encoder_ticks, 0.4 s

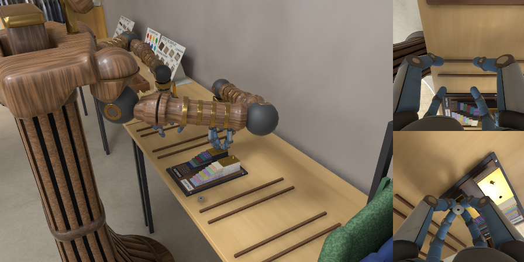R joints 39 84 -101 117 80 -83 -103, 570 -95 86, 0 1 -100, -100 -4 0, 23, tips 0 -21 177, 21 -1 177, 0 21 178, -22 1 177. L joints 49 89 -104 144 78 -83 -42, 409 143 116, 0 0 -100, 73 68 0, 100, tips 0 60 179, 60 0 179, 0 -60 179, -60 0 179. Torso joints 344. Base. Camera -183 -1224 928, 42 76 -49, 86 -50 -4
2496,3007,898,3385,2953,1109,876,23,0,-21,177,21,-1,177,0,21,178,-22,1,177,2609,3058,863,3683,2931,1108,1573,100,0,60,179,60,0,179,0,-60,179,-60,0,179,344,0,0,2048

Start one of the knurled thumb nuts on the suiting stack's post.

2502,2973,920,3386,2933,1073,1360,8,0,-12,173,6,0,170,-2,6,169,-5,-1,169,2608,3057,861,3683,2929,1108,1573,101,0,60,179,60,0,179,0,-60,179,-60,0,179,345,0,0,2048
